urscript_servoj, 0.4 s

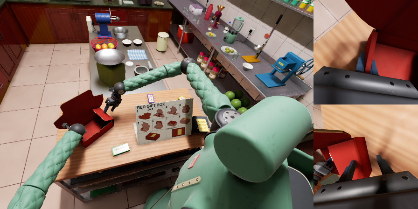R joints 81 57 -100 103 90 -45 57, 796 -258 86, 23 43 -87, -18 -86 -48, 63. L joints 77 27 -101 91 52 -61 66, 868 2 21, 43 -9 -90, -20 -98 0, 9. Torso joints 751. Base. Camera 257 257 1006, 21 -63 -75, -88 -45 13
servoj([1.4059, 0.9908, -1.7484, 1.7937, 1.5671, -0.7885, 0.9907]) # right
rq_move(110) # right
servoj([1.3404, 0.4635, -1.7585, 1.5949, 0.9089, -1.0594, 1.1541]) # left
rq_move(235) # left
set_torso([0.751])
set_base([0.000, 0.000, 0.0000])

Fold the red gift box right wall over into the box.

servoj([1.4392, 0.8964, -1.7915, 1.7976, 1.3643, -0.8307, 1.1775]) # right
rq_move(117) # right
servoj([1.3194, 0.4653, -1.7653, 1.5993, 0.8095, -1.0347, 1.2238]) # left
rq_move(254) # left
